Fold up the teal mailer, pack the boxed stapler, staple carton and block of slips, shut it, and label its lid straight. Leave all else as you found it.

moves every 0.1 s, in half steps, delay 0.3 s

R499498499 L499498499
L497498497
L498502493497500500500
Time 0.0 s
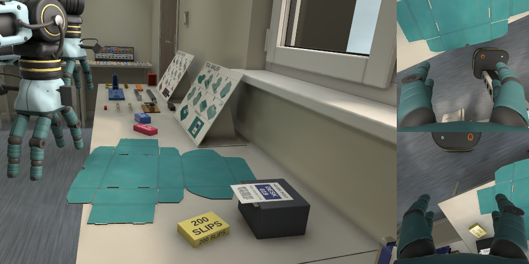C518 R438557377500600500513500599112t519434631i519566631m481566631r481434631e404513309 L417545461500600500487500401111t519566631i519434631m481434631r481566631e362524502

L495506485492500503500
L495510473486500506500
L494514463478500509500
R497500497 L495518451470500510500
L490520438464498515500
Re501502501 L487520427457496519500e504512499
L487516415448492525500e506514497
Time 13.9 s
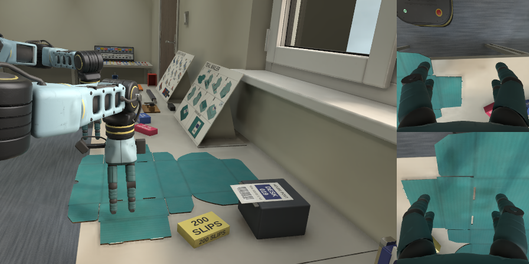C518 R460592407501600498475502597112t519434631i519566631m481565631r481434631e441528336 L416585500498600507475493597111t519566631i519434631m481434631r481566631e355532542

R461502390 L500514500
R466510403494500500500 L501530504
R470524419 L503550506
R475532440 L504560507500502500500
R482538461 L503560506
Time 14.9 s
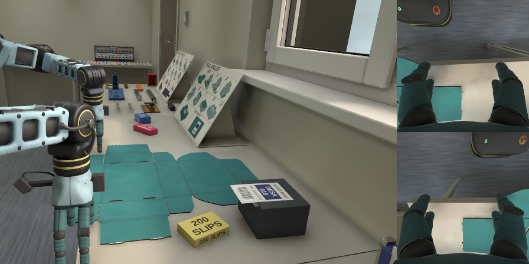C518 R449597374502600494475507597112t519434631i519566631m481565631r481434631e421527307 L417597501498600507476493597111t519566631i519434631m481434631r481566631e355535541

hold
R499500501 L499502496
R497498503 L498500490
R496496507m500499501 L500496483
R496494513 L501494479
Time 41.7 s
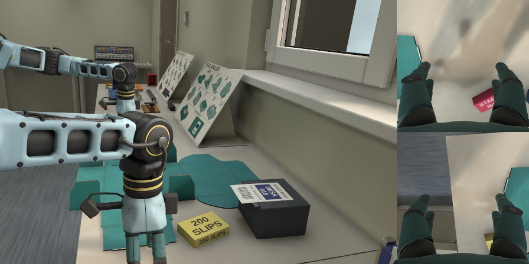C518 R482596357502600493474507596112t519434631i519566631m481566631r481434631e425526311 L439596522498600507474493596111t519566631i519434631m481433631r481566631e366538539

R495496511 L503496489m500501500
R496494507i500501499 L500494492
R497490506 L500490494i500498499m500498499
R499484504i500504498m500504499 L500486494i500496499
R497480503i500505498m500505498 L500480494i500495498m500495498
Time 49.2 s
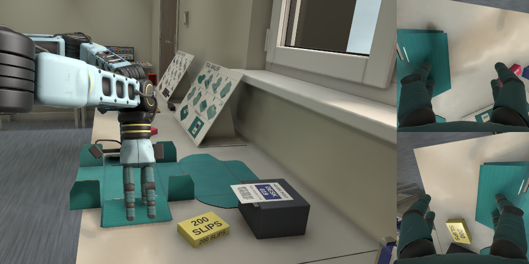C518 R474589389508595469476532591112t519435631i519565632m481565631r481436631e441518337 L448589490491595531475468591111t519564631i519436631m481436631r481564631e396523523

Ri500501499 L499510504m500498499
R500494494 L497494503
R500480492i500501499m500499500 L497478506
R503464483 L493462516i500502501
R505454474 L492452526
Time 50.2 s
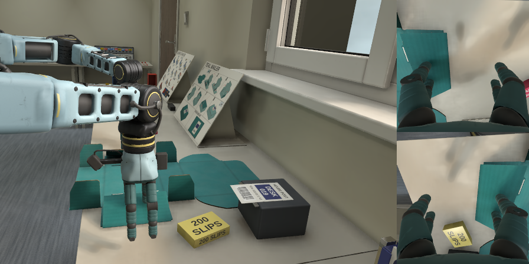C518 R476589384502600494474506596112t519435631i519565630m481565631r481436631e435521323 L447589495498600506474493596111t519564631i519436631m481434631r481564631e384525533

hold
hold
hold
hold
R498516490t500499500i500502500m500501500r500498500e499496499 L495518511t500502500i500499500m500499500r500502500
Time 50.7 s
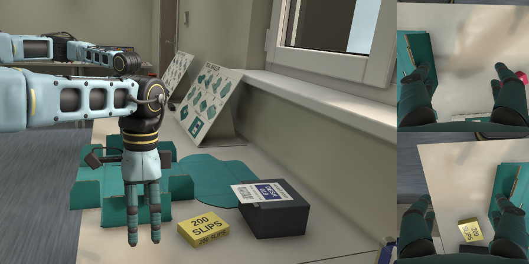C518 R478584375502600494474506596112t519435631i519564631m481565631r481436631e431520318 L444584504498600507474493596111t519564631i519435631m481435631r481564631e377524536

R498536484e499502499 L490536519
R498558487t500499500i500501500e501514501 L492558517r500501500e492514503
R497566497 L494568506e501516499
R496556507 L500556494
R495536511 L503538486
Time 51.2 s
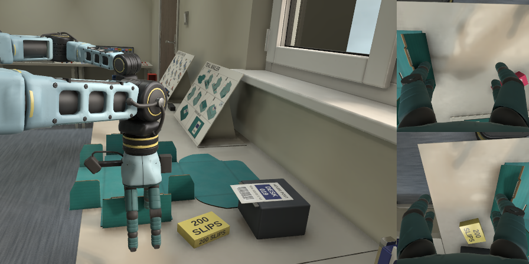C518 R478587373502600493474507596112t519434631i519566631m481566631r481434631e431520317 L443587506498600507474493596111t519566631i519434631m481434631r481566631e376525536

R493514516 L503516483
R493500516 L503500483
R495490511 L501490487
R496482510 L501480490
R497474509i500502499m500502499 L500474492m500498499
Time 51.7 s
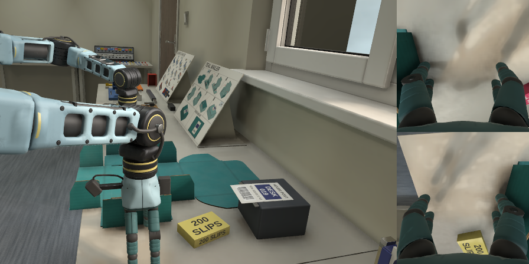C518 R478597374502600493474507596112t519434631i519566631m481566631r481434631e432523319 L444597505498600507474493596111t519566631i519434631m481434631r481566631e378527536

R496468510i500503499m500503499 L500468489i500497498
R495462514 L501462484i500496498m500496498
R493458519i500505498m500505498 L502458480i500494498
R491456524i500507497m500507497 L505454474m500493497
R489456528i500508497m500508497 L506456470i500491497m500492497
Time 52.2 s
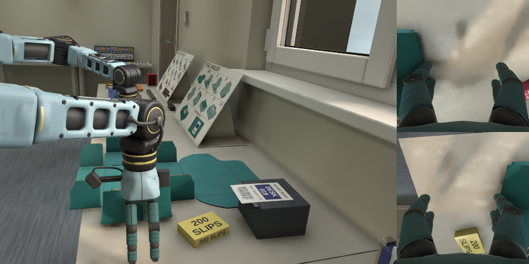C518 R478594376502600493474507596112t519434631i519563632m481563632r481434631e432522319 L444594503498600507474492596111t519566631i519437632m481437632r481566631e378526535

R489458534i500508497m500508497 L508458466i500491497m500492497
R491466530i500506498m500503499 L506466467i500493497m500492497
R497486506m500499501 L501486490i500495498
R504510479m500497501 L493508519i500500499m500496498
R508528457 L488526541i500503501
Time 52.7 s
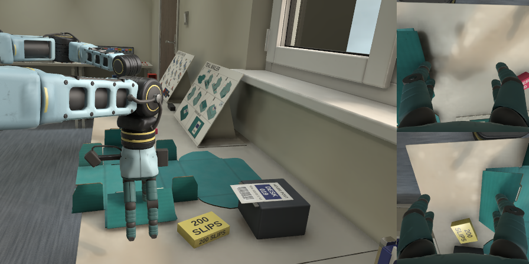C518 R476585381502600493474507596112t519434631i519566631m481568630r481434631e433520321 L445585499498600507474493596111t519566631i519434631m481435631r481566631e381524534

R510528449i500500499 L485528550i500504501m500501500
R510496452i500499500 L485496547i500503501m500503501
R509454459i500498500e484482482 L487456540m500504502e476482513
R508422469i500498501e486472483 L491422530e478470509
R504414476i500498501e488470489 L491414524e486468506
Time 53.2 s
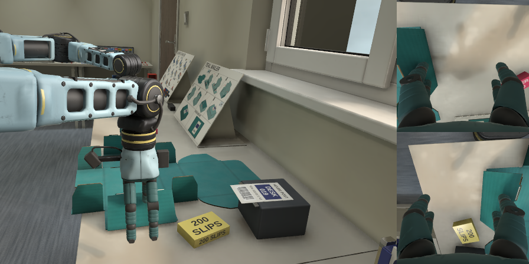C518 R477586378502600494474507596112t519434631i519570630m481566631r481434631e432520319 L444586502498600507474493596111t519566631i519432630m481430629r481566631e379525535

R501436484i500498501 L495436514
L496466507
hold
hold
hold
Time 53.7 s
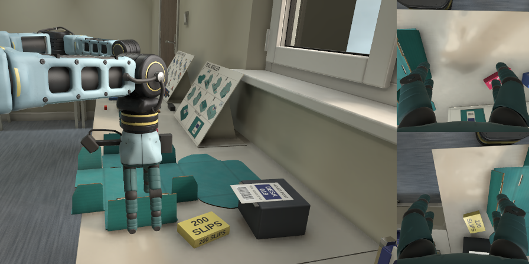C518 R479574371502600494474507596112t519434631i519567631m481566631r481434631e429516315 L443574508498600507474493596111t519566631i519434631m481434631r481566631e374520537

hold
R510516496500498500500 L494516489500498500500
R518536493500494500500 L490536479500494500500
R522564491500492500500 L488564475500492500500
R518584493 L488584478
R510596498 L493596485
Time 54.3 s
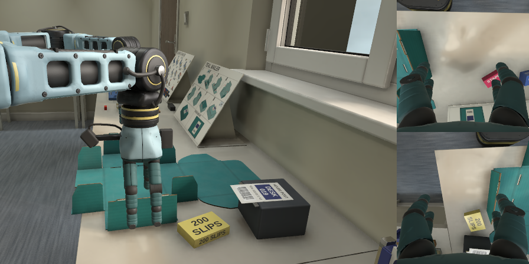C518 R479573371502600493474507596112t519434631i519567631m481566631r481434631e429516316 L442573508498600507474493596111t519566631i519434631m481434631r481566631e374520537

R501596504 L496596487
R496580507 L498578490
R495558509 L501556490
R493532513 L503532486
R493512519e509498511 L504514482
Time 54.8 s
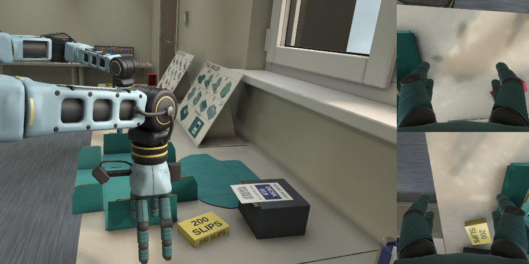C518 R483590370501600493471507595112t519434631i519567631m481566631r481434631e431522318 L441590504497600507471493595111t519566631i519434631m481434631r481566631e375525537

R492496517 L503500483e515498493
R495484511 L503492489e508490497
R496476507 L501482493e504490499
R493468510 L501472496e504490499
R488462516 L503464497i500499500
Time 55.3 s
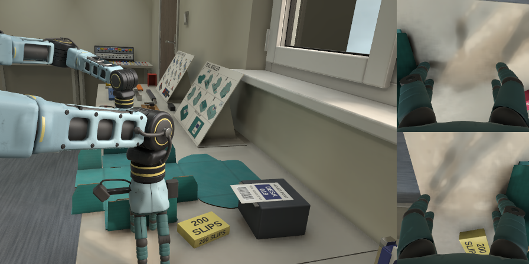C518 R482598373502600493471507595112t519434631i519566631m481566631r481434631e432524320 L442598501498600507471493595111t519566631i519434631m481434631r481566631e378528536

R482460522500502500500 L504460499500502500500
R478458529500504500500i500503499m500503499 L507458496500504500500m500498499
R477460536 L510458493500506500500i500496499
R475462543500504500500i500505498m500505498 L511462488i500495498m500495498
R475466546501504501500i500506498m500506498 L511466483499504499500i500493498
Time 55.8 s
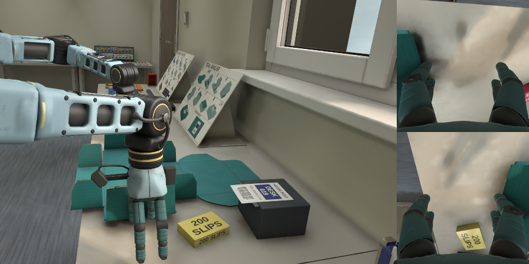C518 R480591375502600493471507595112t519434631i519563632m481563632r481434631e433521320 L442592501498600507471493595111t519566631i519437632m481436632r481566631e378526535

R477472544501504501500i500507498m500507498 L509472479m500494498
R480478541i500507497m500507497 L509478473500502500500i500493497m500494497
R486486531i500507497m500507497 L507486479500502500500
R492494514 L503494491
R501510487m500505498 L495510514m500498499
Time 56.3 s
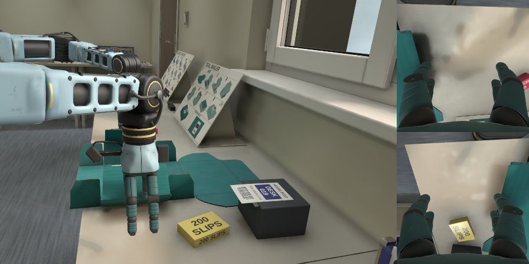C518 R476584383502600493474507596112t519434631i519564632m481564632r481434631e434519322 L445585498498600507474493596111t519566631i519435632m481435632r481566631e380524535

R506524465 L488524536i500498499
R512536447m500503499 L484536551
R513536440i500501499m500502499 L483536558i500499500m500502501
R513506446i500498501m500501500 L484502554i500501500
R510464455i500497502m500497501 L485456544i500502501
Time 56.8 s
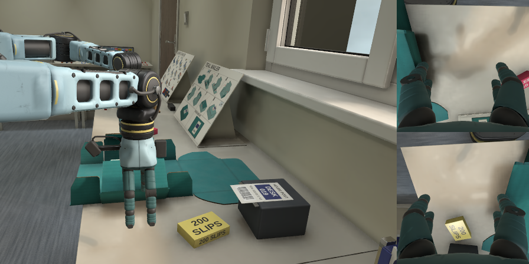C518 R475584385502600493474507596112t519434631i519569630m481569630r481434631e435519323 L445585498498600507475493596111t519566631i519431630m481431630r481566631e381524534

R506418470i500497502e486470483 L491412527i500503501e482468505
R501396484i500498501m500496501e490464490 L493394513m500501501
R499418496e496470499 L497416503
R499454499 L499452501
hold
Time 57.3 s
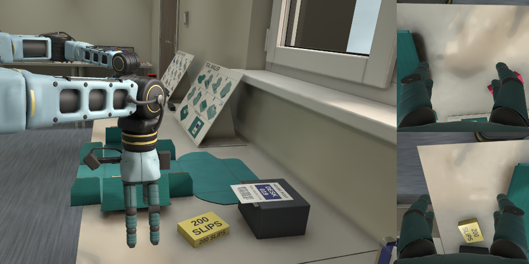C518 R478583374502600494474506596112t519434631i519568631m481568630r481434631e430519317 L442583508498600506474493596111t519566631i519432631m481433630r481566631e374523538

hold
hold
R497498500
B497498502
B490492505
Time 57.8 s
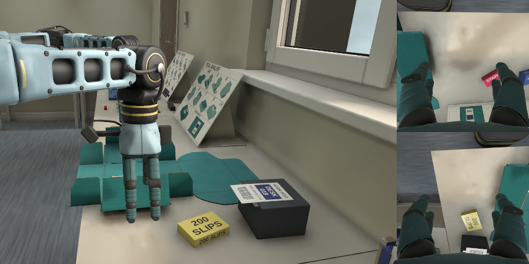C518 R478572374501600494474507596112t519434631i519566631m481566631r481434631e430516317 L442572509498600507474493596111t519566631i519434631m481434631r481566631e374520538

B483487509
B483487508
B490493505
hold
hold
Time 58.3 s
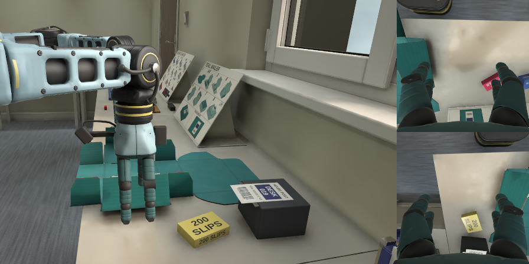C518 R475572372502600493473507596112t519434631i519566631m481566631r481434631e428515314 L437572506498600507473493596111t519566631i519434631m481434631r481566631e369520535

hold
hold
hold
hold
hold
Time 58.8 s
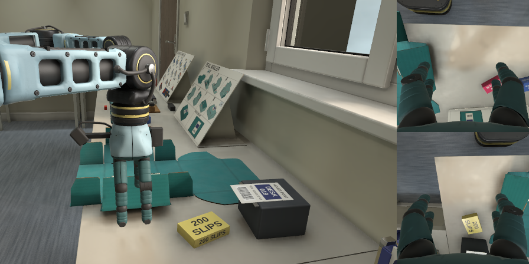C518 R474573371501600493472507596112t519434631i519566631m481566631r481434631e427516313 L436573506498600506472493596111t519566631i519434631m481434631r481566631e366520532

Rt500501500i500499500m500499500r500501500 L497498500t500499500i500502500m500501500r500499500
R499492501t500512500i500488500m500488500r500512500 L493490496t500487500i500512500m500512500r500488500
R500484506m500488500 L484480488i500512500
R505480518503500497500t500511500i500490500m500489500r500511500 L480474466500500494500t500489500i500512500m500511500r500490500
R511480535503500494500t500511499i500490499m500489499r500510499 L476472441500500492500t500489500i500511500m500510499r500490499
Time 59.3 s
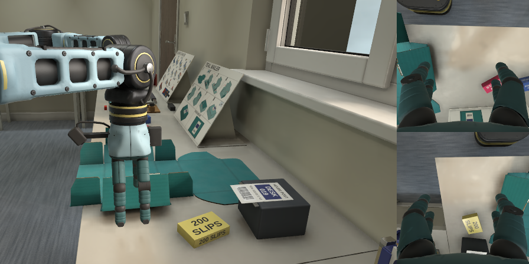C518 R474572371502600493472507596112t519435631i519565631m481565631r481435631e427516313 L435572505498600507472493596111t519565631i519435631m481435631r481565631e366520532

R517488552504500493500t500511500i500490500m500489500r500510500 L478478410500502486500t500488500i500511500m500510499r500490499
R521498565505500491500t500512500i500490500m500488500r500511500 L482486383500502483500t500489500i500511500m500510500r500490500
R523504572505500491500t500512500i500489500m500488500r500511500 L488494366500502480500t500489500i500511500m500512500r500489500
R524506576507500490500t500512500i500489500m500488500r500511500 L490496357498502479500t500488500i500511500m500512500r500488500e557488472
R524506576505500489500t500512500i500489500m500488500r500511500e529496559 L492498353498502479500t500488500i500511500m500511500r500489500
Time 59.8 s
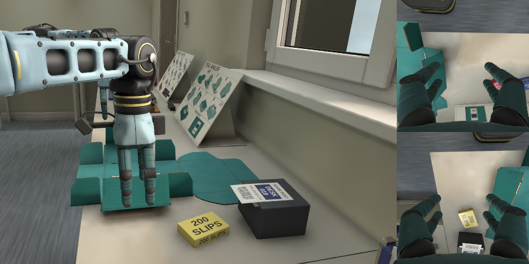C518 R476569377504600495472506596076t519455631i519548632m481546631r481453631e429514316 L432567495504600507472494596074t519544631i519454631m481453631r481547631e365518533

R524506576505500489500t500507500i500489500m500488500r500512500 L492500353498504479500t500493500i500512500m500512500r500488500
R524506576507500490500t500505500i500489500m500495500r500511500 L492506356497502483500t500495500i500506500m500510500r500490500
R524506576507500490500t500504500i500494500m500495500r500505500 L495512361497502486500t500496500i500506500m500505500r500495500
R526506577507500490500t500501499i500498499m500498499r500502499 L497518367t500497499i500504499m500503499r500497499
R526506577508502489500t500505499i500493498m500491498r500507498 L499524368t500492498i500513497m500511497r500489497
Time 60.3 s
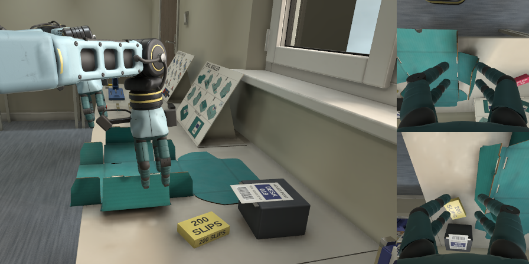C518 R482571393511599498473505596045t519471631i519532632m481529631r481469632e435514327 L431567466518598508473498596043t519529631i519470631m481469631r481531631e377516527

R524506576508502489500t500501500i500497500m500498500r500502500 L500528373t500499500i500502500m500502500r500498500
R524506576507500490500 L500530373t500502501
R523506575505500489500 L500530373
R521506570505500489500 L500530373e559510387
R515504556m500501500 L502530377
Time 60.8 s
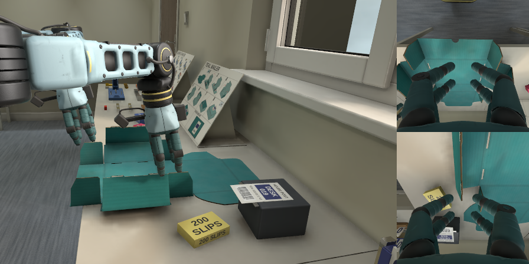C518 R487572409517598503474502597033t519476631i519525631m481524630r481475631e439515339 L431571439523597507474499596029t519523631i519478630m481477630r481523630e396516510

R512502539504500493500 L502528385
R506500523 L501522407
L500516431
L499510460
hold
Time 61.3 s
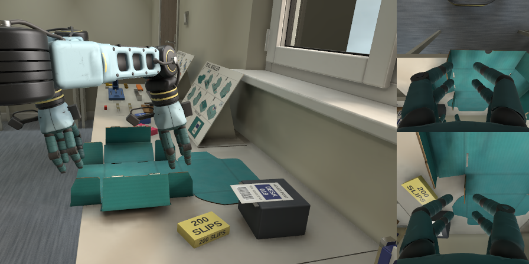C518 R491573421522597506474500597034t519475631i519525631m481525631r481474631e441516351 L431577414523597507474499596034t519526631i519475631m481475631r481525631e408519488

hold
hold
hold
hold
hold
L499498501501500499500
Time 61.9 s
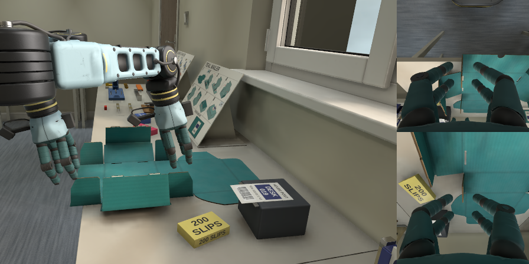C518 R492573422523597506474500597034t519475631i519525631m481525631r481474631e441517352 L431579407523597506474500596034t519526631i519475631m481475631r481525631e410520479

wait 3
R499504501 L499504501
R499512501 L499512501
R499526501e500504506 L497522500
R497536500e500510503 L499530499
R497544500 L499536499
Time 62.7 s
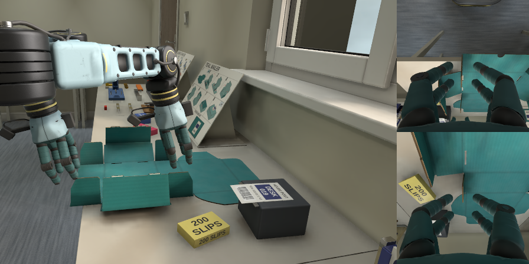C518 R492574422523597506474500597034t519475631i519525631m481525631r481474631e441517352 L432579407523597507474500596034t519526631i519475631m481475631r481525631e410520479

R497548500 L499540499
R497550500 L499540499
R497550500 L497538500
R497542500 L499532501
R497532500 L499524501
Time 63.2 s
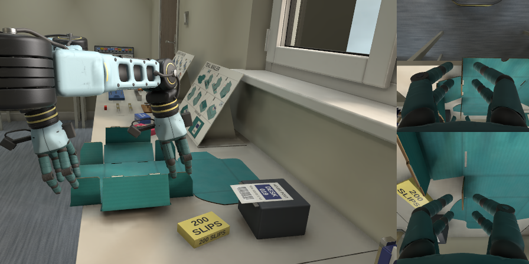C518 R492581422523597506474500597034t519475631i519525631m481525631r481474631e441519352 L432585407523597507474500597034t519526631i519475631m481475631r481525631e410523478

R497518500 L499514501
hold
hold
hold
Rm500491500r500508500
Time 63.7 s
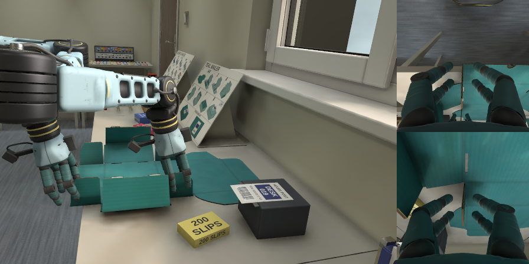C518 R492589422523597506474500597034t519475631i519525631m481525631r481474631e441523353 L432592407523597507474500596034t519526631i519475631m481475631r481525631e410526478

Rm500487497r500512497
Rm500486496r500514496
Rm500486495r500514495
Rm500487494r500513494
Rm500487494r500513494
Rm500488493r500513493
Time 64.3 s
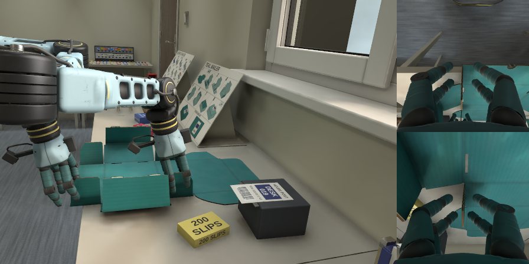C518 R492590422523597506474500597034t519475631i519525631m481515629r481484629e441523353 L432592407523597507474500596034t519526631i519475631m481475631r481525631e410527478

Rm500488493
R499498501m500488493
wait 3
Lt500487501i500487501m500506502r500494502
Lt500481496i500485501m500514496r500486496
Lt500476490i500485500m500514496r500486496
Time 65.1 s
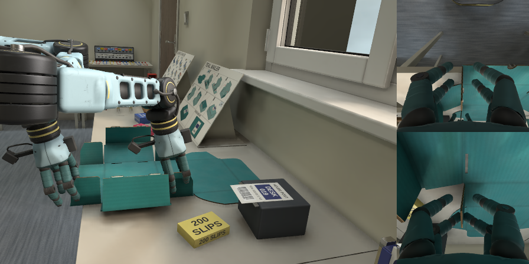C518 R492590422523597506474500597034t519475631i519525631m481507626r481492626e441523353 L432592407523597507474500596034t519526631i519475631m481475631r481525631e410527478

Lt500477488i500485499m500514495r500486495
Lt500479486i500485499m500513495r500487495
Lt500482486i500485498m500513494r500487494
Lt500484486i500485497m500513493r500487493
Lt500488489i500485496
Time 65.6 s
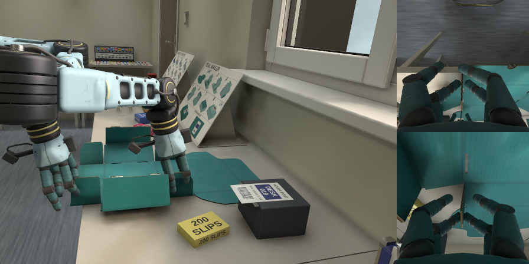C518 R492590422523597506474500597034t519475631i519525631m481507626r481492626e441523353 L432592407523597507474500596024t519496622i519456632m481490628r481510628e410527478

Lt500493494i500485496
Li500488496
Li500490497
Li500492497
hold
